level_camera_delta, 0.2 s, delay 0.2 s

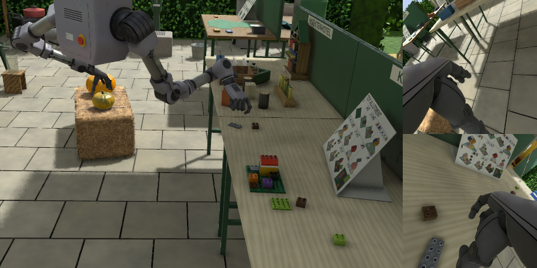R 204 729 1911, 1 100 -1, 68 -1 -74, 33, tips 16 13 112, 24 80 113, 5 43 74, -11 40 66, -27 38 60. L -523 792 2343, 0 100 0, -69 0 -72, 96, tips 15 12 123, 26 -105 124, 5 -106 125, -16 -106 122, -40 -102 103. Base. Camera 819, 2 40 91, 100 -4 0

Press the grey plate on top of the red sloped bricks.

R501500497500500500499t500500500i501500500m500500500r500500500l500500500 L500501497500500500500 B518524515
